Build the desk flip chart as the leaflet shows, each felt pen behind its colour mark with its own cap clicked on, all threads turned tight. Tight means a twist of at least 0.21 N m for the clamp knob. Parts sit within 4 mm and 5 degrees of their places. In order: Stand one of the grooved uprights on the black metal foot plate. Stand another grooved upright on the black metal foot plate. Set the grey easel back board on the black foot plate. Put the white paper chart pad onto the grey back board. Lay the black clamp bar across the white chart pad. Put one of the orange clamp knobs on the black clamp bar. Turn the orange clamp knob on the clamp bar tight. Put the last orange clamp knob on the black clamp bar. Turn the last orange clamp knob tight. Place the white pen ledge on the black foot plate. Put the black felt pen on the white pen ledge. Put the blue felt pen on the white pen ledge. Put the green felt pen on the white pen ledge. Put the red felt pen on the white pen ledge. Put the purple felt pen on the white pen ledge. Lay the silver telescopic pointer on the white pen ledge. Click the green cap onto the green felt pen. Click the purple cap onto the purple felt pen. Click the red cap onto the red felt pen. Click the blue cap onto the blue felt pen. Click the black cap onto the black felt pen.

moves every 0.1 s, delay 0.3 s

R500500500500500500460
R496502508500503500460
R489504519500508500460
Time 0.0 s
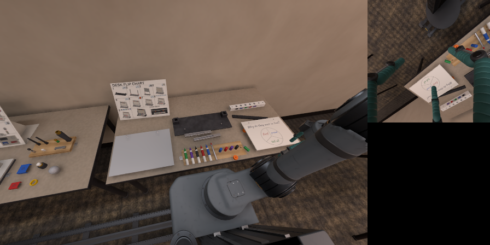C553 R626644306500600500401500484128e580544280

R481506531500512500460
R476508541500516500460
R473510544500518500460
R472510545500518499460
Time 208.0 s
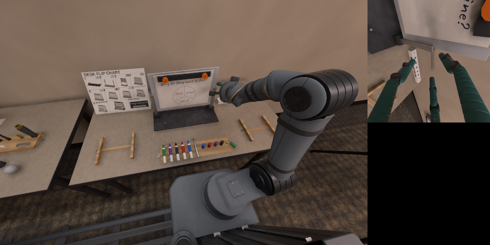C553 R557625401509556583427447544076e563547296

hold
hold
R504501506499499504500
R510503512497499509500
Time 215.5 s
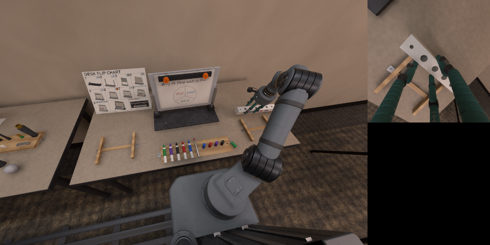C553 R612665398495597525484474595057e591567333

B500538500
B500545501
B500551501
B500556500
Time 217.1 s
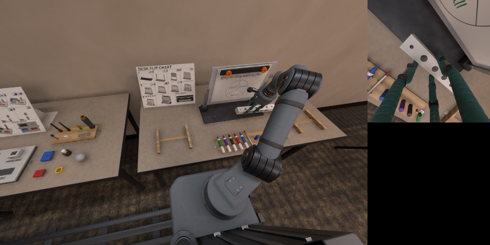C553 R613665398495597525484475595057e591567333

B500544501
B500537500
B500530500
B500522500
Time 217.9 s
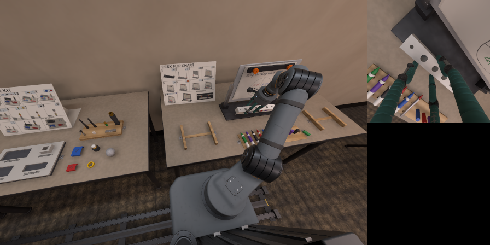C553 R613665398496597525484474595057e591567333

R506500501
R510500502500501501500
R509501501
R503501500
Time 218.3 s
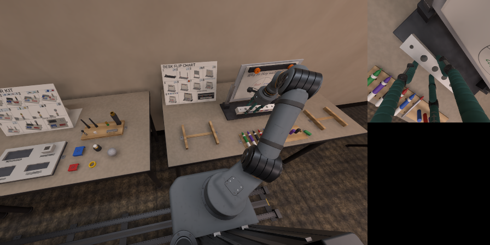C553 R613665398496597525484474595057e591567333

hold
hold
hold
hold
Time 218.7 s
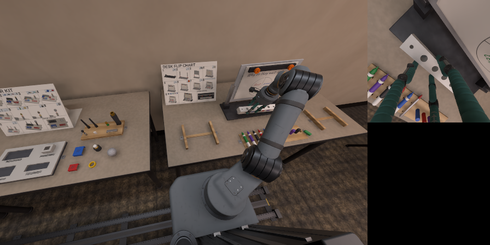C553 R616665398496597525484474595057e593568333

hold
R499501502497500499500
R498502503495500497500
R497503504494500496500
R498502504494499496500
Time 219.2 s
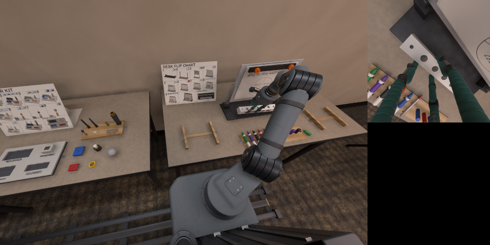C553 R616665399496597524485476596057e592569335

R499502504495500497500
R499502504495500496500
R499502504495499496500
R499501504495500496500
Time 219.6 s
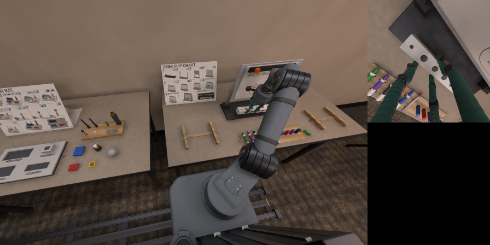C553 R615667400501599515484486598057e589572340

R499502504495500496500
R499501504495500496500
R499501502497500497500
hold
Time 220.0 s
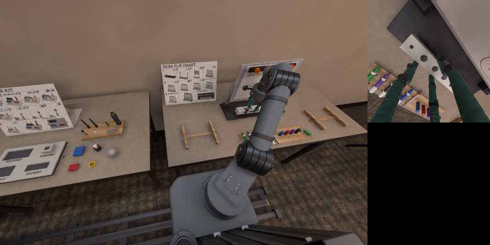C553 R614667401505600507484494598057e587575345

hold
hold
R500499501500500499500
hold
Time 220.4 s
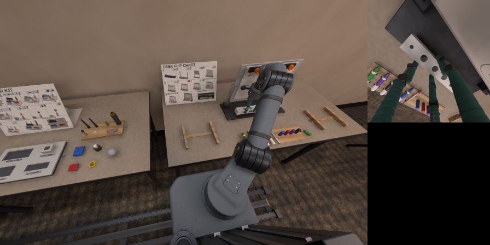C553 R614668402508600504483498599057e585577348

R500499500
hold
R500500499
R500502500
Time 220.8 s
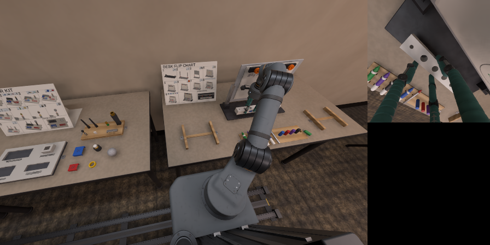C553 R614668402509600503483498599057e585577348

R500503500
R500504500
R500505500
R500505500
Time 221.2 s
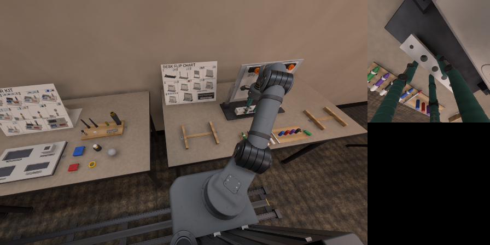C553 R614669402509600503483498599057e585577348

hold
hold
hold
R500500500
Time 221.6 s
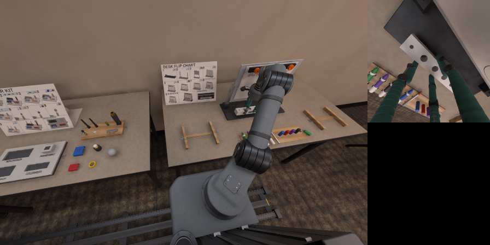C553 R614670402507600504483497599057e586578349

R500497500
R499494500
R499492500
R500494500
hold
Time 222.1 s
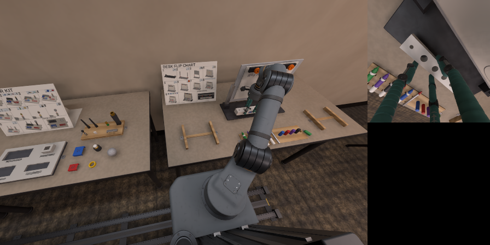C553 R614669402509600503483498599057e585577348

hold
hold
hold
hold
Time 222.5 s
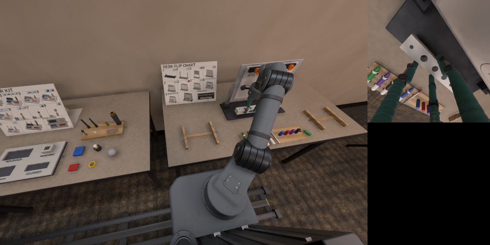C553 R614668402509600503483498599057e585577348

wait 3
R501500500
R501501500
R500502500
R500503500
R500503500
R500504500
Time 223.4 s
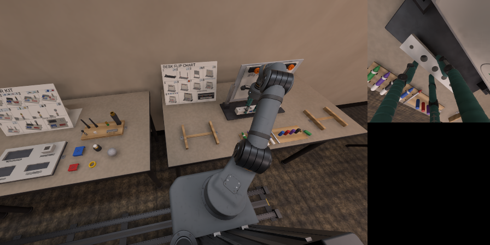C553 R614668402509600503483498599057e585577348

R500504500
R500503500
R500503500
hold
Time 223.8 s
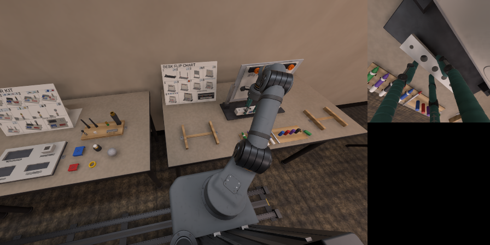C553 R614670402508600504483498599057e585578349

hold
R500500500
R500497500
R500493500
R500491500
hold
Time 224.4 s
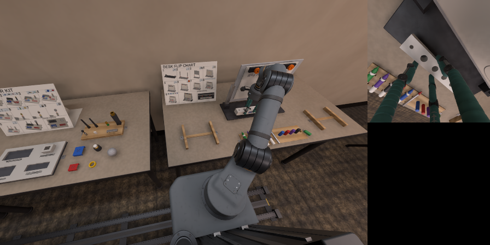C553 R614670402508600504483498599057e585577348

hold
R500499501
hold
hold
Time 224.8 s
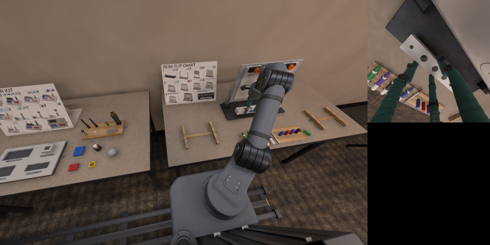C553 R614668402509600503483498599057e585577348

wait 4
R500500500
R500501500
R500502500
R500503500
R500504500
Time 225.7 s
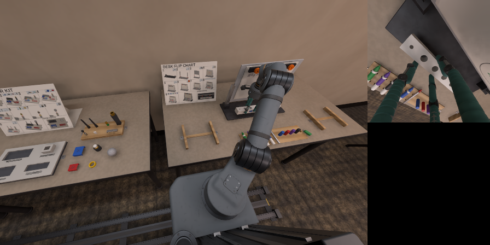C553 R614668402509600503483498599057e585577348

R500504500
R500504500
R500503500
hold
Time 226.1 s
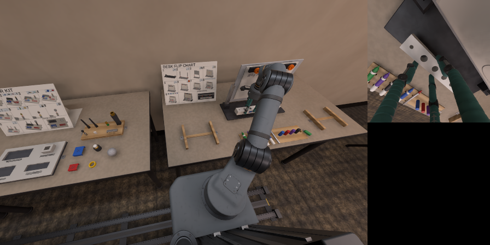C553 R614669402509600503483498599057e585577349

hold
hold
R500505499
R500509499
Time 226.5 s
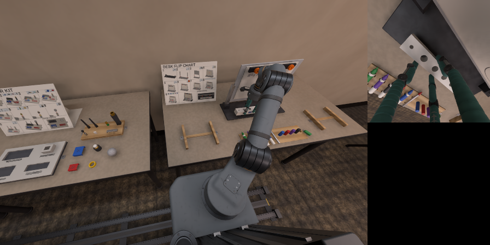C553 R614671402508600504484498599057e585578348

R500509499
R501505499
R501502499
R500501499
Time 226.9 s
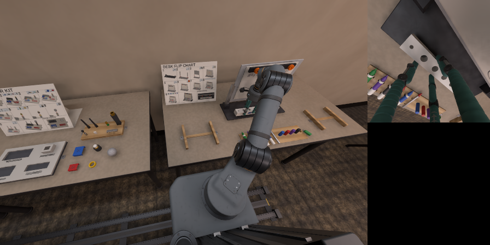C553 R614673402509600504484498599057e585578349

hold
hold
R500501499499499501511
hold
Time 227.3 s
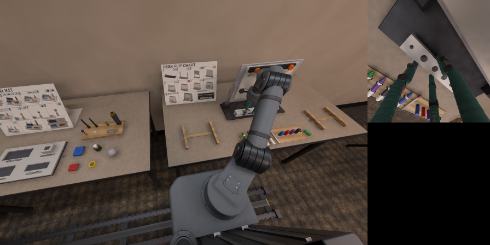C553 R614674402510599504484498599057e585579349

R500500500500500501500
hold
hold
R500500500
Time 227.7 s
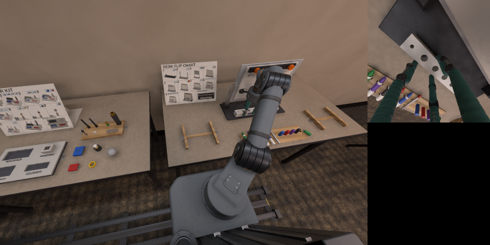C553 R614675402509600503483499599067e586579350

hold
hold
R500486501504500500500
R500473501507500501469
R500473498507501502500
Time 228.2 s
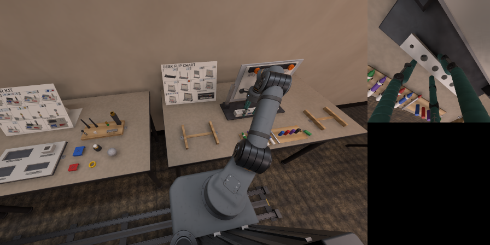C553 R614674402509600503484498599068e586579350

R500482497505503502500
R500491494502506501500
R500497489500510501500
R500500484499513502500
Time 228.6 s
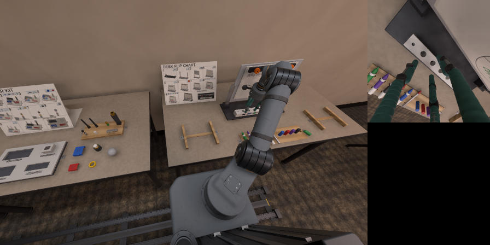C553 R614664402507599513486488598053e586571343

R501502482499516502500
R502503480499518502500
R502503480499518502500
R501503479499518502500e503494489
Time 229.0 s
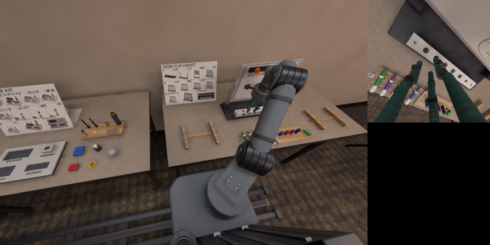C553 R614664396507599511505488599037e585567339

R501503480499518501500
R501503479499517502500
R500503480499517502500
R501503480499518502500
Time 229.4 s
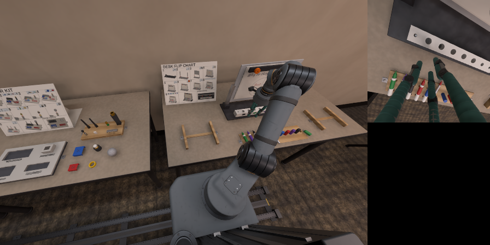C553 R615665386508599508533490594037e586564334

R501502480499518502500
R501503479499518502500
R501503480499518502500
R501503480499517502500
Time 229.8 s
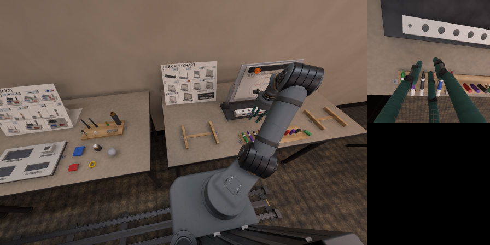C553 R615666379507600506554491583037e586562331

R501503480499517502500
R501503480499518502500
R500503480499518502500
R500503480499517502500
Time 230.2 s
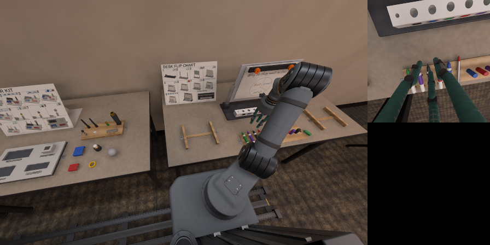C553 R616668369505600503577494563037e587559326

R501502480499517502500
R501503480499518502500
R501503480499517502500
R501502483499515501500
